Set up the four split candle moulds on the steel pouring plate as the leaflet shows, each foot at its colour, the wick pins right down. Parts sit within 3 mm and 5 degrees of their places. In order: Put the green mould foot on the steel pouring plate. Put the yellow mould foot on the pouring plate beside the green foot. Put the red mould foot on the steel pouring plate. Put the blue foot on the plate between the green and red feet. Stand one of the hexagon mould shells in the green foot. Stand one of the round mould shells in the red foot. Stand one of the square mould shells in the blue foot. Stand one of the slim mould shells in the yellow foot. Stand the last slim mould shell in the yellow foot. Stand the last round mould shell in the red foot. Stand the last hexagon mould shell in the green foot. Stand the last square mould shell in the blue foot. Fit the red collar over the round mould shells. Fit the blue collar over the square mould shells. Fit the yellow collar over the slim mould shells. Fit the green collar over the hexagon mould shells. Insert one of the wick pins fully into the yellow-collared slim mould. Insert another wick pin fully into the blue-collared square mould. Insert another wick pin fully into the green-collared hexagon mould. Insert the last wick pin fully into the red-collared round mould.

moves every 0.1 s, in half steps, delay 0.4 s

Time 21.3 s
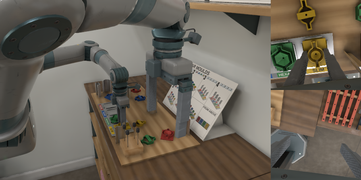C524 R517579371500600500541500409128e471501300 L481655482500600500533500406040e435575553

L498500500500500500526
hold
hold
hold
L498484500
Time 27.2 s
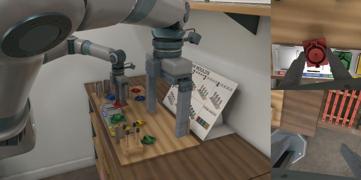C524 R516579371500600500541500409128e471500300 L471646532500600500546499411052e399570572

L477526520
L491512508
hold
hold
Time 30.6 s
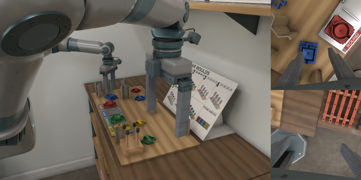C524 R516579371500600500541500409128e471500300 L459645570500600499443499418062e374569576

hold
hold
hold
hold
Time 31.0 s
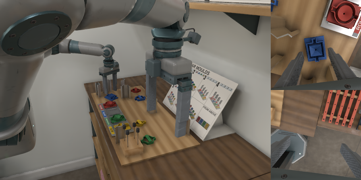C524 R516579371500600500541500409128e471500300 L459649574500600500430500429062e374571576

L499498496
hold
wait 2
L500516500
L500534500
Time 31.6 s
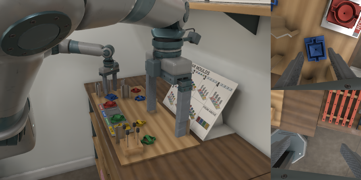C524 R516579371500600500541500409128e471500300 L459649574500600500430500429062e374571576

L500542500
L498536498
L498522498
hold
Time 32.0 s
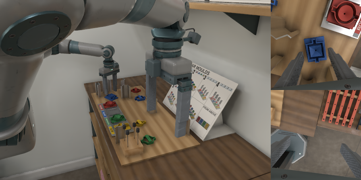C524 R516579371500600500541500409128e471500300 L459653574500600500430500429062e375572576

hold
hold
L498498498500500500477
hold
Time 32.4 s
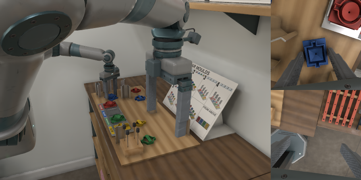C524 R516579371500600500541500409128e471500300 L459657574500600500430500429062e375574576

hold
hold
L500492498
L500468490500496500500
L504440477500486498500e502474502
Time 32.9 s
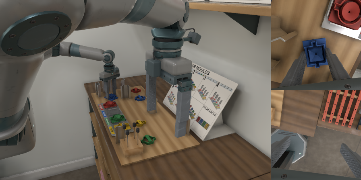C524 R516579371500600500541500409128e471500300 L459657574500600500430500429048e375574576

L506426446500466500500
L511430413500446500500
L515450383500430500500
L520470372500422500500
L520490366498418500500
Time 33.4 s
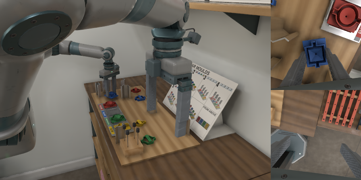C524 R516579371500600500541500409128e471500300 L460649570501600500437500423048e375570576

L518502365498416500500e571500489
L516516365498418500500e580502483
L516526373498422500500e580510483
L511538404498440500500e564518484
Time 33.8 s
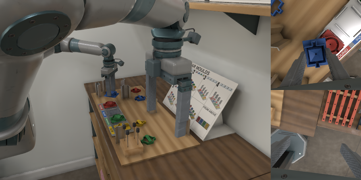C524 R516579371500600500541500409128e471500300 L464643546501600501484501401048e382569575

L507542438498460500500
L503532469498480500500
L500516488
hold
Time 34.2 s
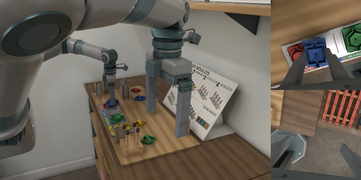C524 R517579371500600500541500409128e471500300 L466648525500600501527501404048e396570573

hold
hold
hold
hold
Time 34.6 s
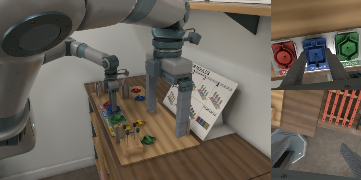C524 R516579371500600500541500409128e471500300 L467651523500600500533500406048e399572572

L498498500
hold
L498498500
L498498500
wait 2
L498502500
L498508500500500498500
L498512500
L496514499
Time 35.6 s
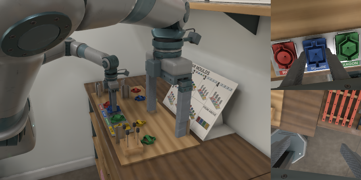C524 R516579371500600500541500409128e471500300 L467651523500600500533500405048e398572572

L496514499
L498512498
hold
L498502500
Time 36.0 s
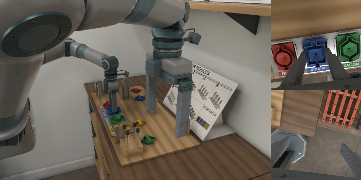C524 R516579371500600500541500409128e471500300 L467653523500600500533500405048e398573572

hold
hold
L498500500500500500527
hold
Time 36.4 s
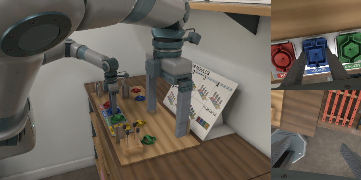C524 R516579371500600500541500409128e471500300 L467655523500600500533500405048e398574572

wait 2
L500484500
L498456502
L501430518500502500500
L503416540500508500500
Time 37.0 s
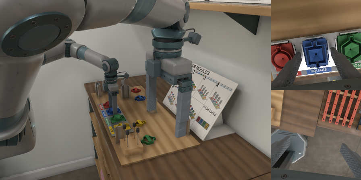C524 R516579371500600500541500409128e471500300 L466655523500600500533500405075e398574572

L506420566500512500500
L510432588500518500500e467470508
L511448606500520500500e465476508
Re505500503 L512460614500522500500e472482505
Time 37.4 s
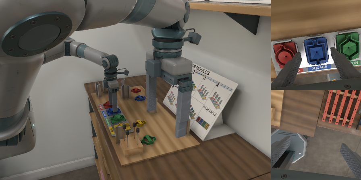C524 R517579371500600500541500409128e471500300 L467647525500600500532500405075e396570573

L511472618502522500500e478490504
L514482619502524500500e486500503
L514484621502524500500e496500501
L514488621502524500500e504498499
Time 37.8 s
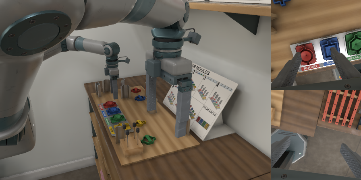C524 R516579371500600500541500409128e472499300 L469635544500600499520499402075e389565574

L514492621502524500500
L514492619502524500500
L514496619504522499500
L513496618504522499500
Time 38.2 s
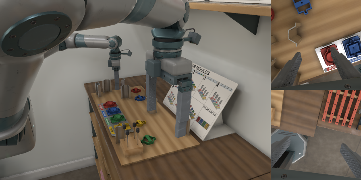C524 R516579371500600500541500409128e471500300 L471632563500600499507499400075e387565574

L511500606504520499500
L509506586502518500500
L506508558
L503506528504506499500
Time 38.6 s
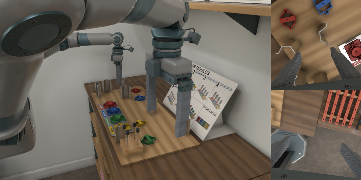C524 R516579371500600500541500409128e471500300 L474631587500600499490499400075e390565574

hold
L500498500
hold
hold
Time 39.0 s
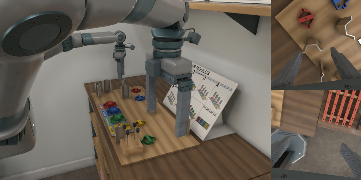C524 R516579371500600500541500409128e471500300 L476633600500600499482499402075e395566573

L500518498500498500500e504502497
L500538498
L498546498
L498540498
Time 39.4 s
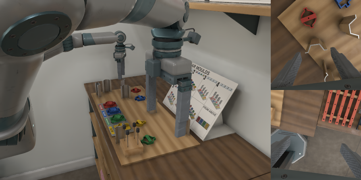C524 R516579371500600500541500409128e471500299 L476633600500600500482500402075e395566573

L498524498
hold
hold
hold
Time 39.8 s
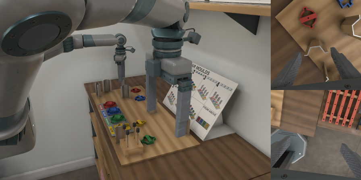C524 R516579371500600500541500409128e471500299 L476639600500600500483500402075e395568573

hold
hold
hold
hold
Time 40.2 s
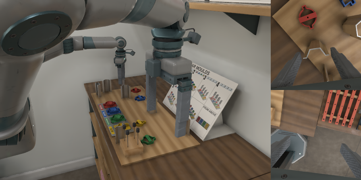C524 R516579371500600500541500409128e471500299 L476641600500600500483500402075e395569573

L499496496
hold
hold
hold
L498498498500500498477
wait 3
L500492498
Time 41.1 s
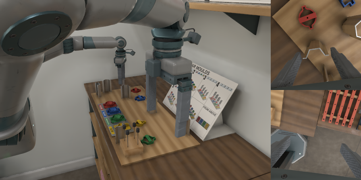C524 R516579371500600500541500409128e471500299 L476641600500600500483500402073e395569573

L499468496
L498436490500502500500
L498406476500506500500
L497392460500512502500e497454496
L496396434500520502500e493454497
